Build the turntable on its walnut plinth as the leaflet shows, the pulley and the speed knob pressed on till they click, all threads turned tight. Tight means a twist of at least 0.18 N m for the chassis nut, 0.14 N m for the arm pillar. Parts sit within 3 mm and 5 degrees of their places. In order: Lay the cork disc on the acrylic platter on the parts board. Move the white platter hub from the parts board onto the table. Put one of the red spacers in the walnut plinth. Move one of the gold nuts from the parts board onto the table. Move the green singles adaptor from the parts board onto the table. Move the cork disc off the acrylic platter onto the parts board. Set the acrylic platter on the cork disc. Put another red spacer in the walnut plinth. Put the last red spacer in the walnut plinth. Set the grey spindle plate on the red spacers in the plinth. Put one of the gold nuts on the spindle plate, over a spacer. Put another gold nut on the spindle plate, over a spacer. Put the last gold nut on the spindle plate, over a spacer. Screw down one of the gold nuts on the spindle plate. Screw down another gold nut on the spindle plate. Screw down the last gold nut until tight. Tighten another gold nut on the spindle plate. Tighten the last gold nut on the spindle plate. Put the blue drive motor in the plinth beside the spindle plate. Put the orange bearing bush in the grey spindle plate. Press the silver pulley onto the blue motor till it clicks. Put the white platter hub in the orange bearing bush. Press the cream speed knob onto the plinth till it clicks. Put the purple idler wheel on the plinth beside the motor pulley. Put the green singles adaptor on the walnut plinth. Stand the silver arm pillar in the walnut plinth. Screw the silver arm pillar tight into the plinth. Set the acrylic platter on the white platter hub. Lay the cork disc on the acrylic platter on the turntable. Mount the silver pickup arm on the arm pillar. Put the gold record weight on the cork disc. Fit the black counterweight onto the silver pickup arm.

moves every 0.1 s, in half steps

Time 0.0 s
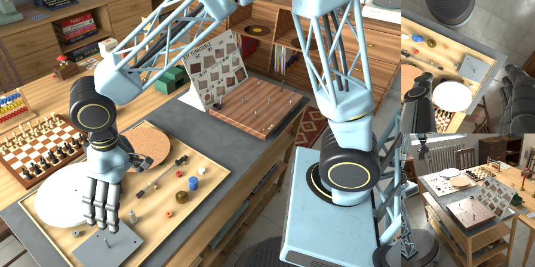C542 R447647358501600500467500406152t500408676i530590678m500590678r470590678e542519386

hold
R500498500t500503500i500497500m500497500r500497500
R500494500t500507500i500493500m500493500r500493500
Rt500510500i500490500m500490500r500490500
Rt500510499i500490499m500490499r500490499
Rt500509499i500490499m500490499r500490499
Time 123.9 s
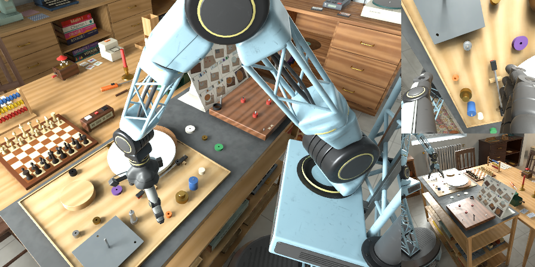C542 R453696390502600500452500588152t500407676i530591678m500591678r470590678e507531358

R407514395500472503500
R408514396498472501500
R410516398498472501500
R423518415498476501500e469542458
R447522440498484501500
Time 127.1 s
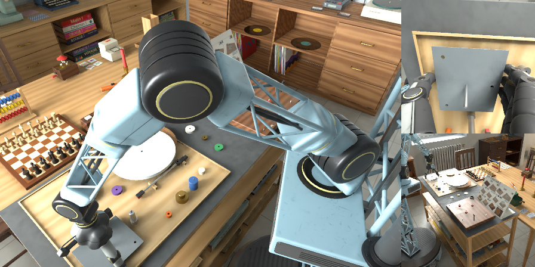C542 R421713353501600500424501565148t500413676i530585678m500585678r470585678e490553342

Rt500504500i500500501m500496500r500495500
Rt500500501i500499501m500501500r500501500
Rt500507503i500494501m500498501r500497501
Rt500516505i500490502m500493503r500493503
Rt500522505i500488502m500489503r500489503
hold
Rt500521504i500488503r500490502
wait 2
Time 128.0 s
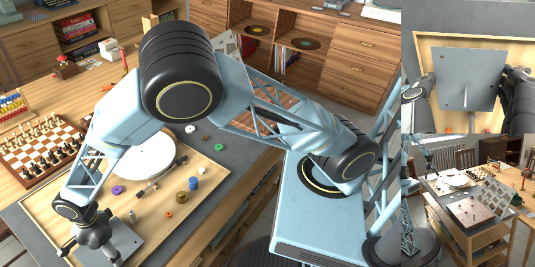C542 R421713353501600500424501565143t500416677i530582678m500582679r470582679e490553342

R500442503
R503388508
R527374535
R555404566
R570444595
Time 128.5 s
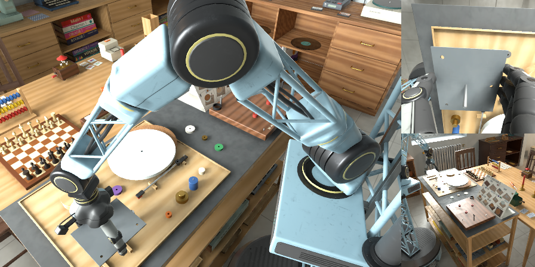C542 R424694357500600500424500565143t500416677i530582678m500582679r470582679e503537347

R581474607e539452553
R588494612
R588498612
R588498612
R588498612
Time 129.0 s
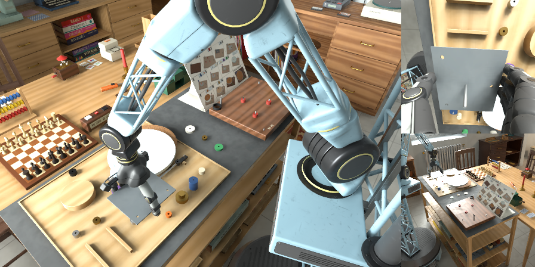C542 R448689389500600499424500565143t500416677i530582678m500582679r470582679e512526363

R587498610
R587498610
R587498610
R587498610t500520504i500487503
R588498612e524490560
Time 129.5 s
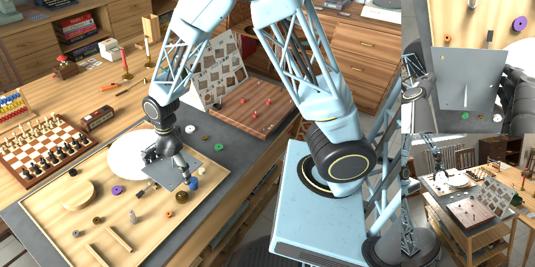C542 R471689418500600499424500565143t500416677i530582678m500582679r470582679e519520383

R586498613502500499500
R585498611
R587498610
R585498608
R584498607
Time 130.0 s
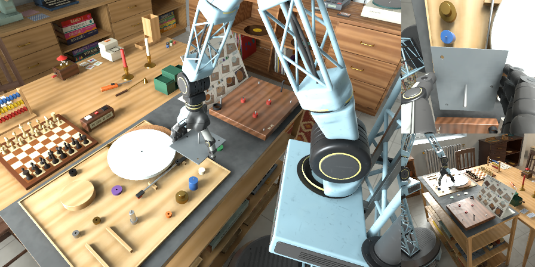C542 R494689447500600499424500565143t500416677i530582678m500582679r470582679e527519401

R584498607502500499500
R585498608
R587498610
R587500610e524514563
R587500610502500499500
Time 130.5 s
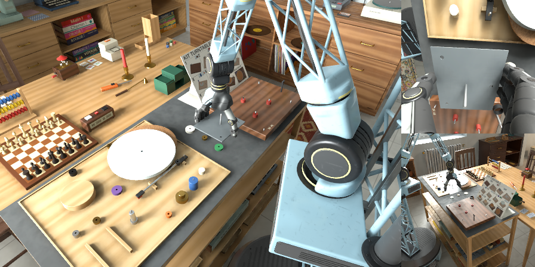C542 R517689476500600499424500565143t500416677i530582678m500582679r470582679e535521419

R587498610
R589496610502500499500
R588498609
R585498608
R587498610
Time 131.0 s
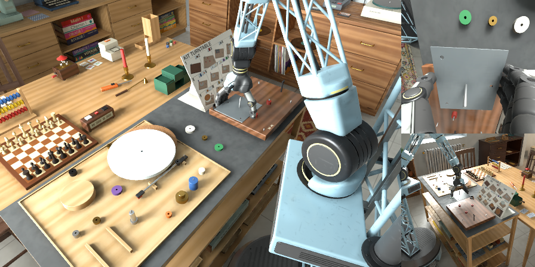C542 R540689505500600499423501564143t500416677i530582678m500582679r470582679e544526438

R587502610502500499500
R580508602t500519504i500486503e526538566
R557520572e515536554
R532532541
R519538524
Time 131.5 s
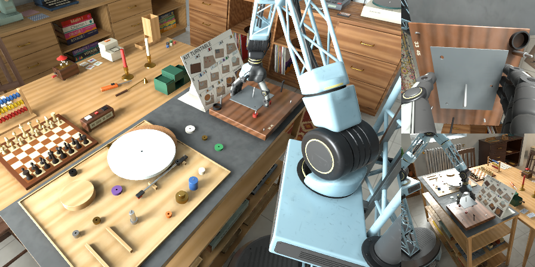C542 R557693527501600499423501564143t500416677i530582678m500582679r470582679e550535454

R516538520
R510526513
hold
hold
hold
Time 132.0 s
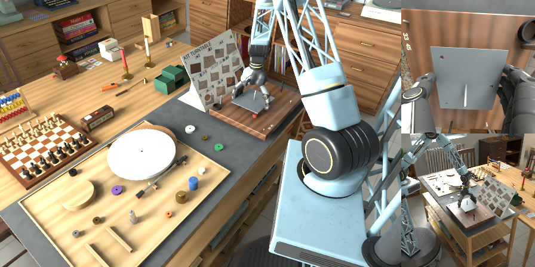C542 R560699530501600500423501564143t500416677i530582678m500582679r470582679e551539459

R497500500505500496500
R496502498508500494500
R496506498
R499512498
hold
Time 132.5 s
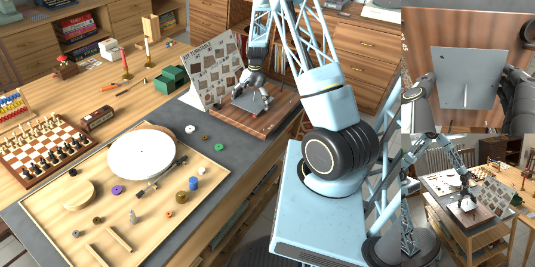C542 R559701530503600503423501564143t500416677i530582678m500582679r470582679e549540458

R499502498
R499498498
hold
R500500500
R499506498
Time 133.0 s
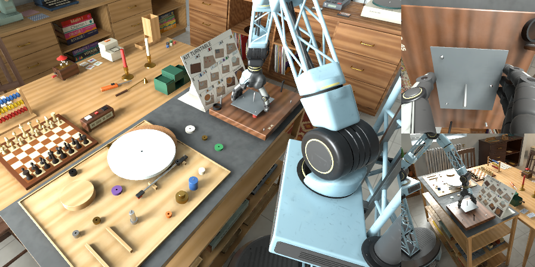C542 R559701530503600503423501564143t500416677i530582678m500582679r470582679e549540458

R499512498
R500510500
hold
Ri500485504
hold
R500500500t500514503i500489503m500494501r500492502
Rt500505502i500496501m500498501r500498501
Rt500500501i500501500m500501500r500501500
Rt500500501
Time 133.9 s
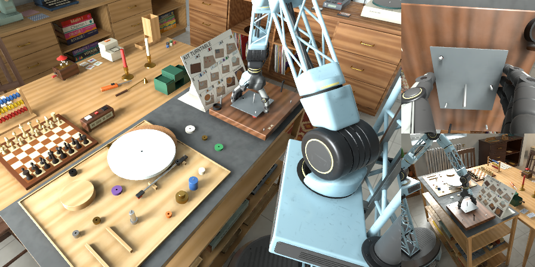C542 R559703530503600503423501564144t500415677i530582679m500582679r470582679e549541460

Rt500500501i500501500m500501500r500501500
Rt500499500i500501500m500501500r500501500
Rt500498500i500503500m500503500r500503500
Rt500495500i500507500m500505500r500506500
Rt500495499m500505500
hold
R500494500m500501499
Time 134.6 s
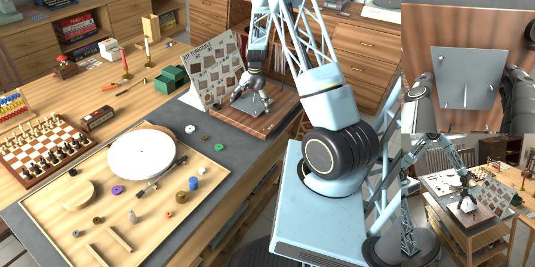C542 R559703530504600503423501564152t500408676i530591678m500590679r470590678e548541460

R500464500
R500430500
R500410497m500501500
R502410499
R500412500
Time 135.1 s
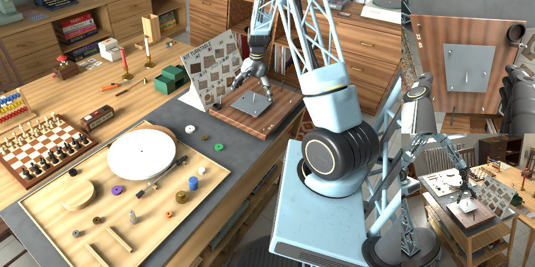C542 R559686530503600503423500564152t500408676i530591678m500591678r470590678e550532450

R500418500
R500448500499500498500
R500482500
hold
hold
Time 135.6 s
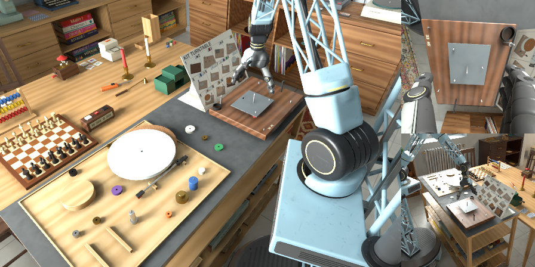C542 R559675530504600503423501564152t500408676i530591678m500591678r470590678e552527443

hold
hold
Ri500502499r500502499
Ri500511495r500511495
Ri500519490r500523487
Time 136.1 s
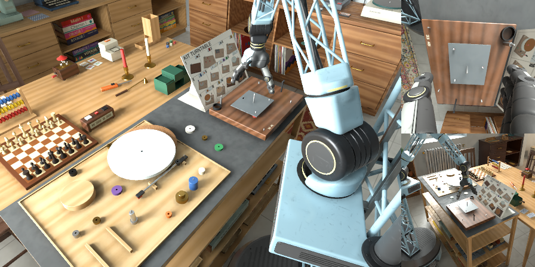C542 R559675530504600503423501564152t500408676i530597676m500590678r470596676e551527443

Ri500528483r500521488
Ri500522485r500516490
Ri500514489r500513490
Ri500507494r500511492
Rr500508493
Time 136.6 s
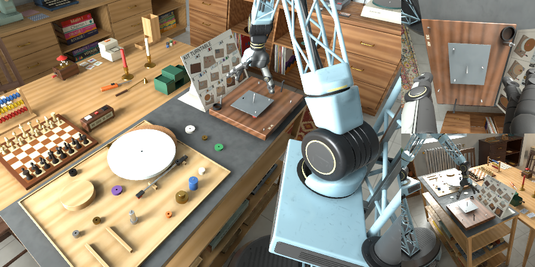C542 R559675530504600503423501564152t500407676i530623659m500590678r470621660e551527443

hold
R496470498t500504500m500497500e496490482
R492418493t500507500m500493500e503468452
R469402471500496500500t500509500m500491500
R438436437500490500500t500510500m500490500
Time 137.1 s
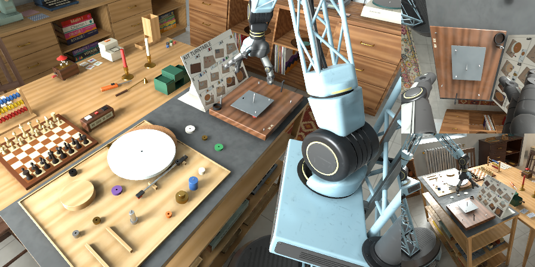C542 R555660526503600504422500563143t500416676i530625657m500582679r470619662e552521435

R412482414497486500500t500510500m500490500
R402508404497486500500t500508499m500490499
R402518404497486500500t500507499m500490499
R405520405498486501500t500506500m500490500
R403522406498486501500t500506500m500490500
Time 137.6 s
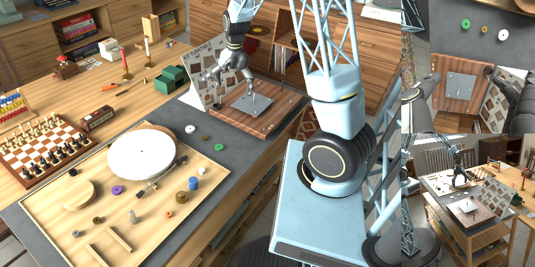C542 R529663501503600503414501552115t500427676i530625657m500566678r470619662e549515419

R405522405498484501500t500507500m500489500
R403522406498484501500t500508500m500488500
R403522406498486501500t500509500m500488500
R405522405498486501500t500509500m500489499
R405522405498486501500t500509500m500489493
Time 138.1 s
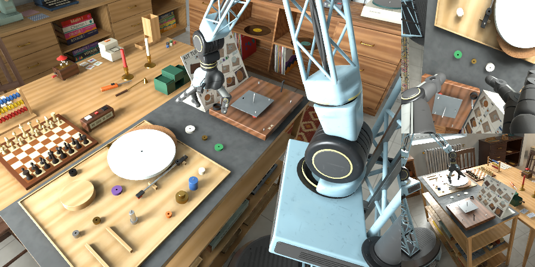C542 R506669478502600503409501541089t500437676i530625657m500550678r470619662e543514408

R406520406498486501500t500509500m500489488
R405522405498486501500t500509500m500489485
R403522406497486502500t500509500m500490489
R403522406497486502500t500509496m500490494e455514469
R406520406498486501500t500510491m500497498
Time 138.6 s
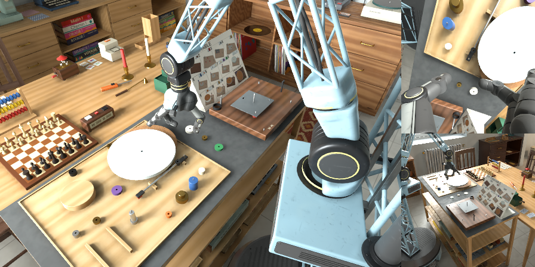C542 R481674453502600502404501529059t500450676i530625657m500532661r470619662e532516400

R405522405498484501500t500511486m500497499
R404522407498484501500t500511485m500497499
R406522406498486501500t500510490m500497500
R405520405498486501500t500509495
R405522405498486501500t500503501m500499500
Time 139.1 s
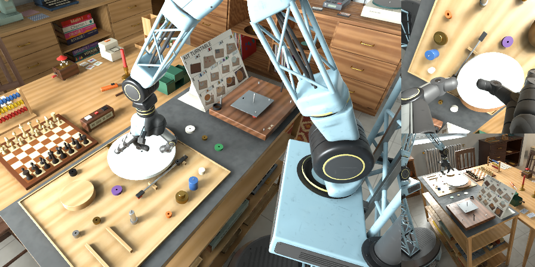C542 R453681426502600502401502514036t500468657i530625657m500527660r470619662e518522391

R404522407497486502500t500498504i500498502m500493498r500504497
R404522407497486502500t500494502i500499500m500499500r500505495
R406522406498486501500t500499498m500501500r500505495
R405522405500484503500t500502498i500501499m500503501
R406522406500486503500t500503498
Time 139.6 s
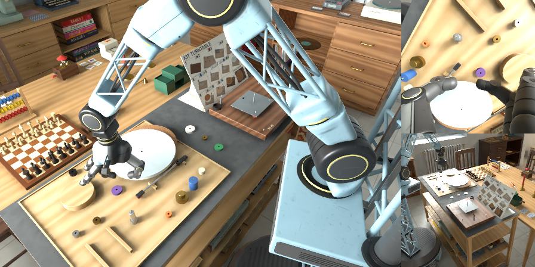C542 R427687401502600501400502501037t500466658i530620661m500526660r470624657e504532382

R407524408498486501500
R411534412498486501500t500504500e443554460
R418550422500488503500t500504500i500504497e442560462
R441560442498490504500e449556474
R473560473i500502498e463544491
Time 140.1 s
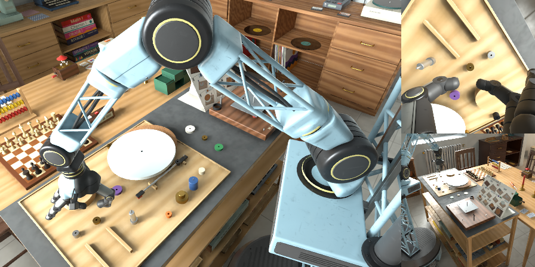C542 R407699381502600500400502490033t500470658i530624657m500527660r470625657e489546372

R493558495e473534501
R498556501e475532504
R500542500e482524504
R500520500e492512503
R501502502
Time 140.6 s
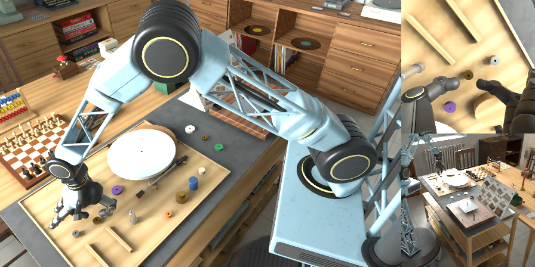C542 R407709380501600500400501490033t500471658i530625656m500527660r470625657e483554372

hold
hold
R498528501
R498550501
R500544500
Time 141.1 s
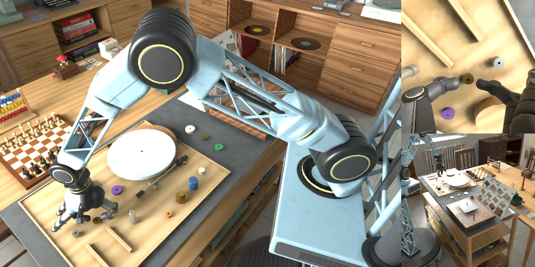C542 R407716381501600500400501490033t500471658i530625656m500527660r470625657e481557372

hold
hold
hold
Rt500501500m500498500
Rt500505500m500495500
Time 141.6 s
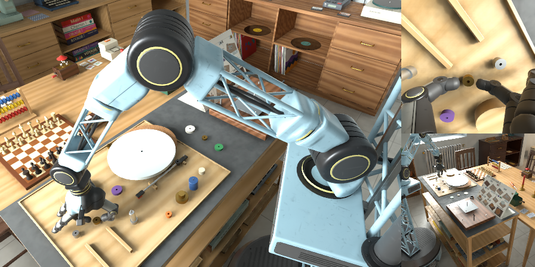C542 R407716380500600500400500490031t500471658i530625656m500526660r470625657e480558372

hold
Rm500495500
Rt500503500m500495500
Rt500503500m500495500
Rt500504500m500495500
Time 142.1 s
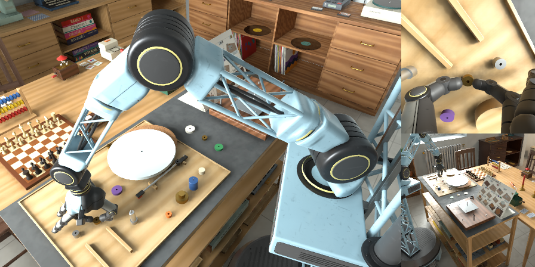C542 R407716380500600500400500490019t500476658i530625656m500518660r470625657e480558372

Rt500504499m500501500
R500500500t500504499
Rt500501499i500499501m500497499r500499501
Rt500502498i500494505m500492497r500496504
Rt500504497i500493506m500488495r500493506
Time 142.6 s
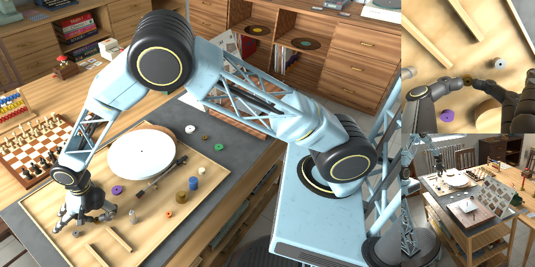C542 R407716380500600500400500490016t500478658i530622659m500517660r470623659e480558372

Ri500493506m500490495r500492506
Rt500506497i500492506m500490496r500492506
Ri500492506r500492506
Ri500492506r500492505
Ri500492505r500492505
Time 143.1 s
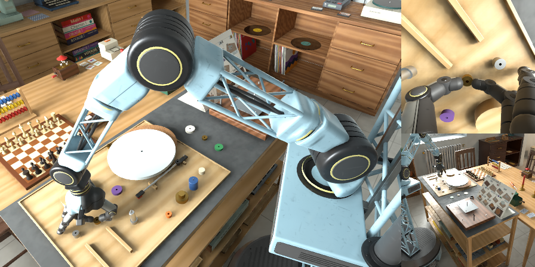C542 R407716380500600500400500490016t500478658i530612667m500517660r470611667e480558372

Ri500492505r500492505
R500498500i500493504r500492505
R500496500i500493504r500492505
R500492500t500507496m500490495r500491504
R505486503
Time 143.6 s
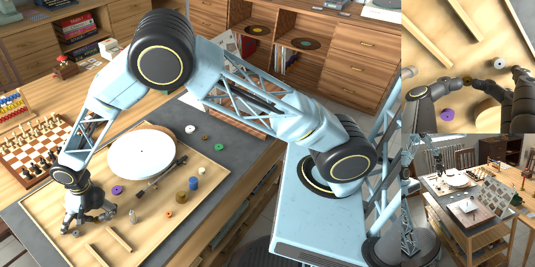C542 R407715380500600500400500490016t500478658i530601674m500517661r470599674e481558372

R524462521500506500500i500497501r500495502
R546438543500512500500
R573444567500516500500i500497501
R592468585499520498500i500496501
R603486595500524497500
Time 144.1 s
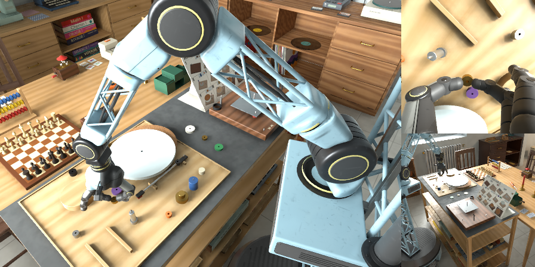C542 R424704396500600500400500504016t500478658i530595676m500517661r470594676e491544379

R604488594500524497500
R604488591500524500500
R604488594500524500500
R605488595500524497500
R604488594500522497500
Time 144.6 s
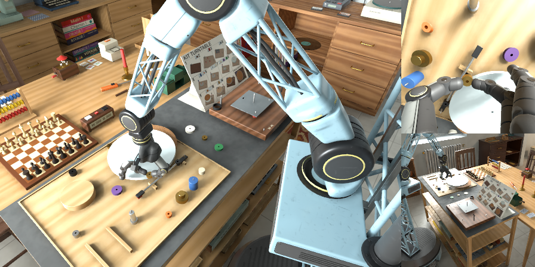C542 R449702418500600500403500524016t500478658i530594676m500517661r470594676e503534392

R603490592500522497500
R604490594499524498500
R604490594500524500500
R603488595502524499500e543480545
R603488592500524497500e542484543
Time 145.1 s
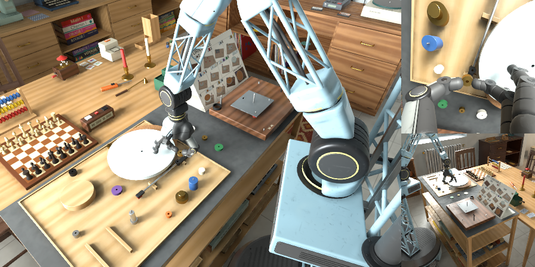C542 R479698446500600500411500546016t500478658i530594676m500517661r470594676e516527407

R603488592500524497500e546486548
R604490594502524499500e547490550
R604490594500522500500e547492550
R603488592500522500500e547494550
R604488594500524497500e547496547
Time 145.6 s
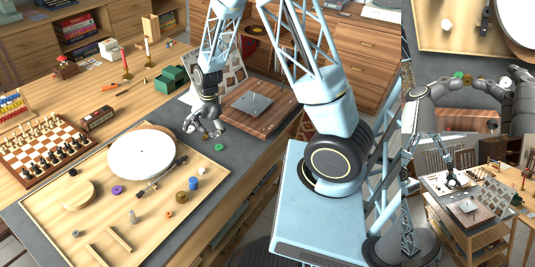C542 R507696470500600500423500564016t500478658i530594676m500517661r470594676e530524421

R604490594500524497500e546500548
R604490594502524499500e544502547
R604488594500524500500e543504545
R606488592500524500500e541508546
R603490592502524499500e539510546
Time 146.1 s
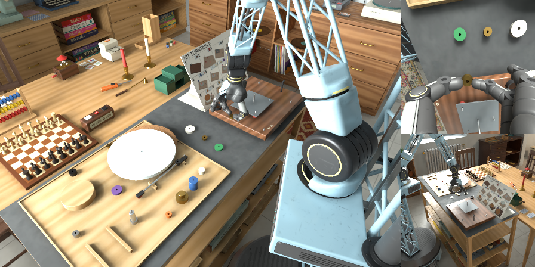C542 R535693495500600499439501580016t500478658i530594676m500517661r470594676e542525434

R603490592502524499500
R603488592502524499500
R606488592502522499500
R604488594502522499500
R603490592500524500500
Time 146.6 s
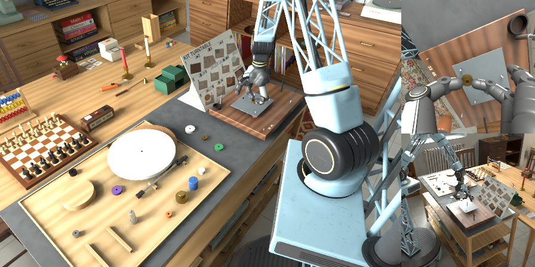C542 R562690519500600499458501591016t500478658i530594676m500517661r470594676e553529447

R602494591500524500500
R597500584502522499500
R567516559502516499500
R538532532502508499500
R520538520502504499500
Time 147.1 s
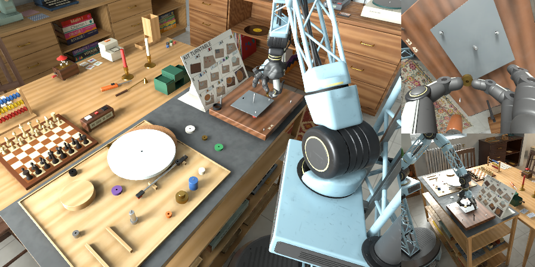C542 R581694536500600499472501596016t500478658i530594676m500517661r470594676e561538461

R518536516502504499500
R513524510
hold
hold
hold
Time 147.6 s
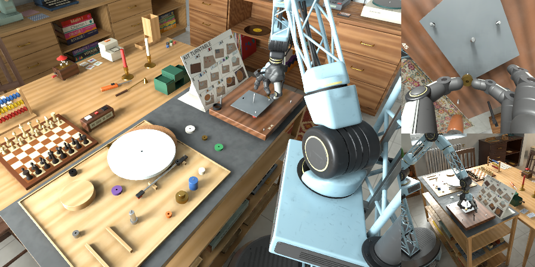C542 R583698538501600499473501596016t500478658i530594676m500517661r470594676e561542465

R497502500
R496506501
R497510500
R500512500
R500508500
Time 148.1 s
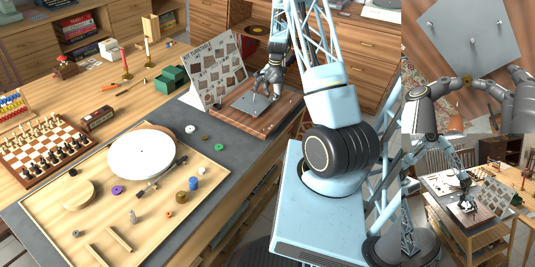C542 R582700538501600499473501596016t500478658i530594676m500517661r470594676e561543465

hold
hold
R499502498
R499504498
hold
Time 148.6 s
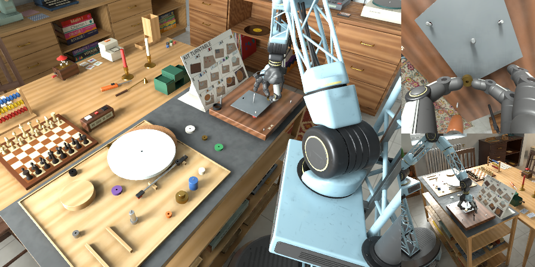C542 R582701538501600499473501596016t500478658i530594676m500517660r470594676e561543466

hold
Rt500505497m500492496
Rt500502499m500497499
Rt500499500m500501500
hold
Rt500498500m500502500
Rm500502500
Rt500496500i500513494m500505500r500514493
Rt500493500i500520489m500508500r500520489
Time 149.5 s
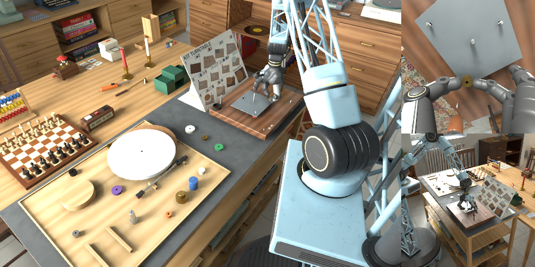C542 R582701538501600499473501596023t500475658i530601673m500521661r470601673e561543466

Rt500495500r500520488
Ri500515489r500516489
Ri500511492r500512491
Ri500510492
Ri500505496r500504497
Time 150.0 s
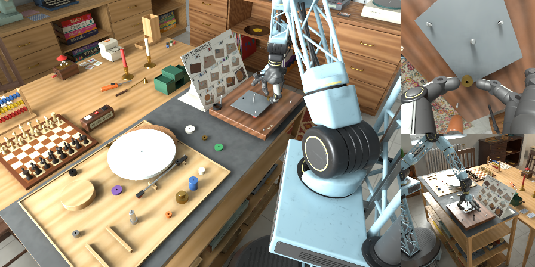C542 R582701538501600499473501596032t500471658i530622659m500526661r470624658e561543466

Ri500504497
R497492500
R481456492500502500500r500502498
R458422479
R425434460500504500500
